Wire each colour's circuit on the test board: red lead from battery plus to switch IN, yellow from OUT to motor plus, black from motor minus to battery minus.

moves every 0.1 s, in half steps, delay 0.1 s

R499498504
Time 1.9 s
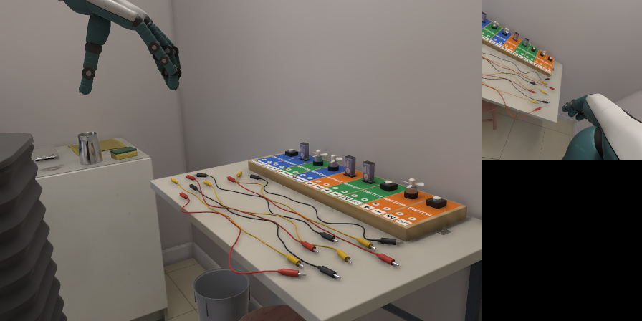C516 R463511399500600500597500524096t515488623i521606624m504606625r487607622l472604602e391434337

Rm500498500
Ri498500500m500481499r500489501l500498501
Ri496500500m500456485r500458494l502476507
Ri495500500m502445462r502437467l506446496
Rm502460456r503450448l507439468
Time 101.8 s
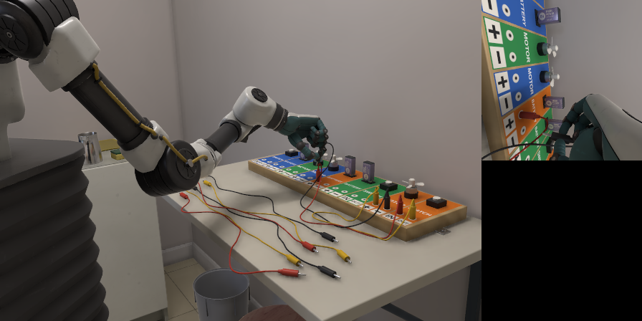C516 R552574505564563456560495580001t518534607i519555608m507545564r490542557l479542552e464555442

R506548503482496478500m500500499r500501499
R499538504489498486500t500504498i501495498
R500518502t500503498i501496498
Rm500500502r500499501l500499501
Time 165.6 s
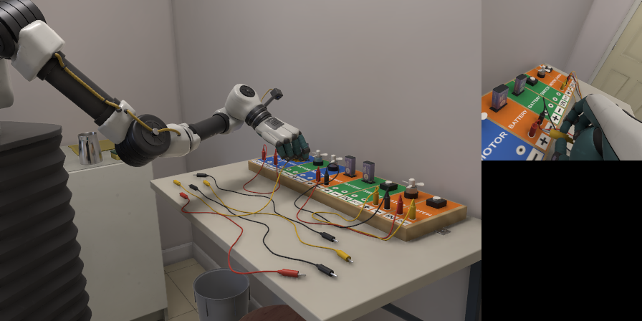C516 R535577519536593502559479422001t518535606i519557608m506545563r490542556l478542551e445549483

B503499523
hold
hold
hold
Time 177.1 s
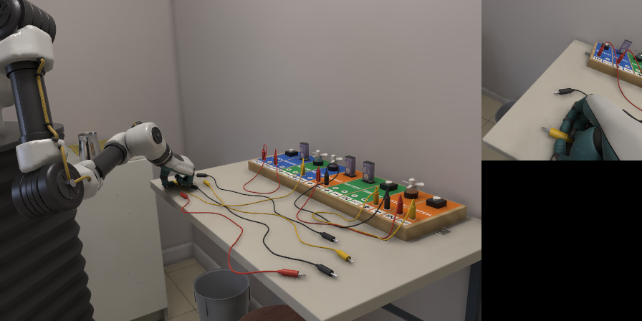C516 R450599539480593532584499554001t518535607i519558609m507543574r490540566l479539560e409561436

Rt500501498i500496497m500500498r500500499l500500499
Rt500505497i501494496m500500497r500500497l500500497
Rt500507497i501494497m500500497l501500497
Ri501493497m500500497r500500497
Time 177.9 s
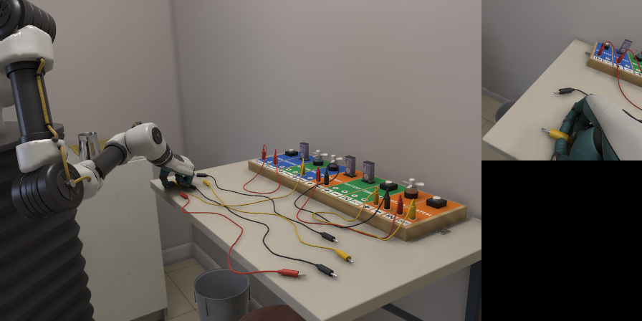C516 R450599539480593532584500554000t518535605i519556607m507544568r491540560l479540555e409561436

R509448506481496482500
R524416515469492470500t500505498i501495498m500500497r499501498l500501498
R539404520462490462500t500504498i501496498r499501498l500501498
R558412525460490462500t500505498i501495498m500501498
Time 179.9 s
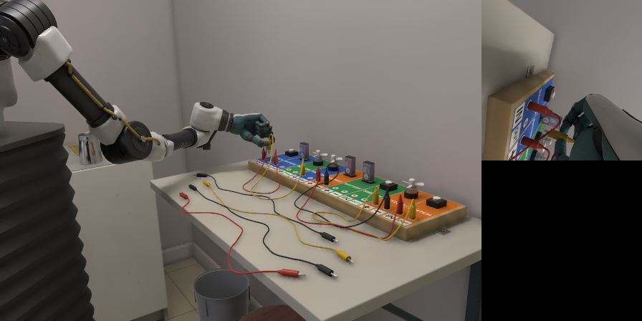C516 R522579562575540448559496581001t518535606i519556608m507545562r490543556l478542551e429555501

Rt501504498i501496498
Rt500503499m500500501r500500501
Rm500500502r500500502l500499501
Rm500500503r500499502l501499502
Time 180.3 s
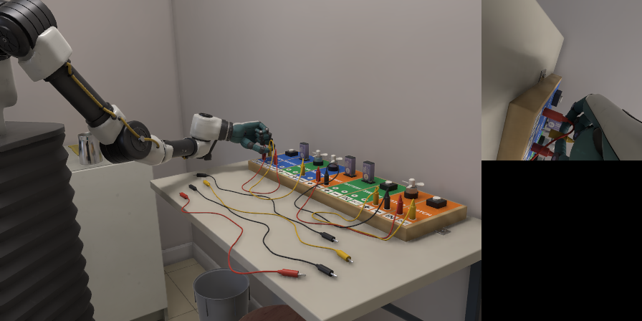C516 R522581562577537448557496582001t517534607i519556608m507545564r490543557l478541552e428555502

Rr500499502
hold
hold
R497494495m500499501l500500501
hold
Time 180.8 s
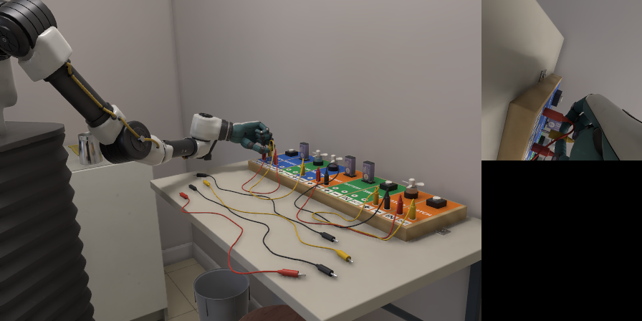C516 R522581562577537448557496582001t517534607i519556608m507544566r490542559l479541553e428555501

hold
hold
R498500500505502497500
R496504501507502495500
R496506501
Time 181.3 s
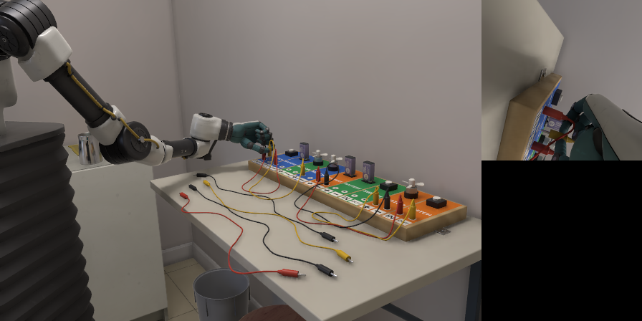C516 R522582562577538448558493581001t517534607i519556608m507544566r490542559l478541554e428556501

R496506499
hold
hold
hold
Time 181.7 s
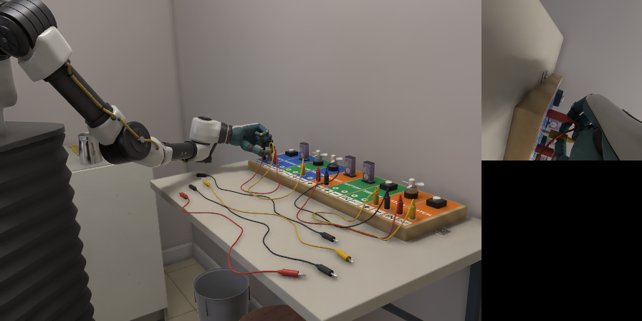C516 R522583562577537448558493581001t517534607i519556608m507544566r490542559l478541554e428556501

R498500500t501504498m500500501r500500501
R498502500t501507496i501493496
Rt501510495i501491495m500501499r500501499l500500499
Rt502511495i502490494m500501497r500501497l500501498
Rt502512494i502488493
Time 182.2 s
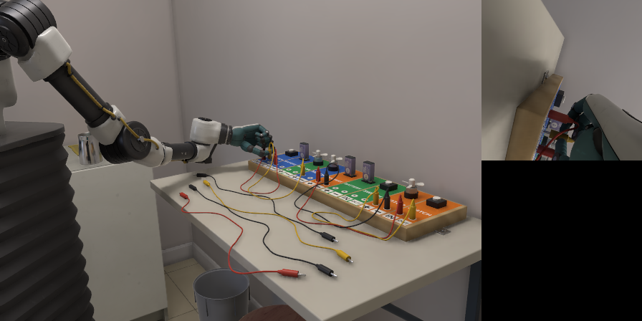C516 R522584562577538448558493581000t517535606i519556608m507544566r490542558l478541553e428555501

Rt502514492i502487492m500501498l500501498
Rt502516491i500485490m500500498
Rt503518489i500483488r499501499
Rt503515492i501485491m500500499
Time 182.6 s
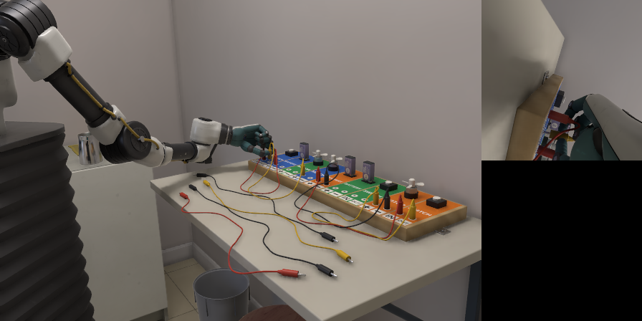C516 R522584562577538448558493581000t516536606i520556608m507545563r490543557l478542551e428555501

Rt503510495i501489494m500501499r500501499l500500499
R498500500t503509496i501491495r500500499
R498504498
R496508497t502510495i501490494l501500500
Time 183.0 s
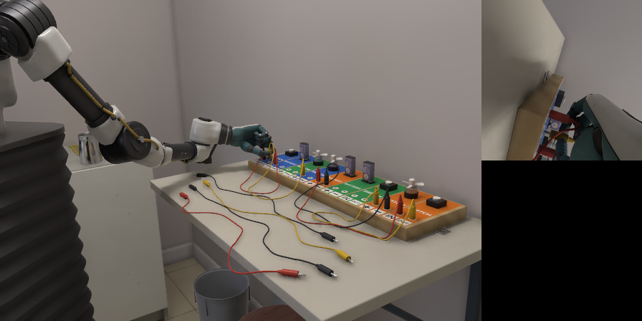C516 R522584562577538448558493581000t516535606i519556608m507546562r490543556l478542550e428555501

R498512498t503513493i503488493
R498514500t503515492i503486491
R498514500t503516491i503484490
R496516497t504518489i504483488
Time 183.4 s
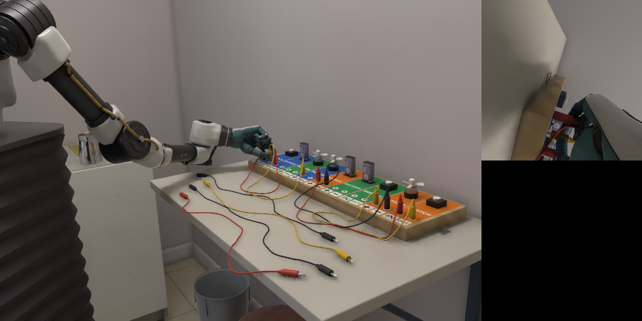C516 R522585562577537449558492581000t515536606i519556608m507546562r490543555l478542550e428555502

R498518498t505520488i504481487
R498522498
R500498500500500500500
R498492500
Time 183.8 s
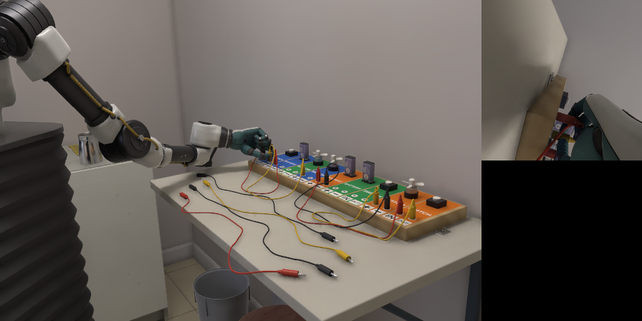C516 R522587562577538449558492581000t515536606i519556608m507546562r490543555l478542550e428555502

hold
hold
hold
hold
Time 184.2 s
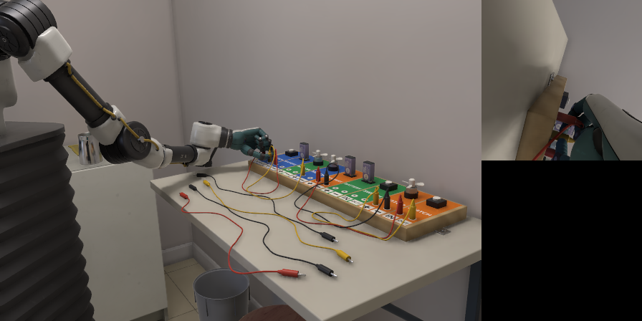C516 R522586562577538449558492581000t516535606i519555608m507546562r490543555l478542550e428555501

R498492500
R496488499500500500500t503515492i503487491m500499503r500499502l500499501
R491472504500498502500t502504497i500499497m500499506r500499504l501499503
R484452507501496504500t501495500i499509500m500499508r500497507l501499506
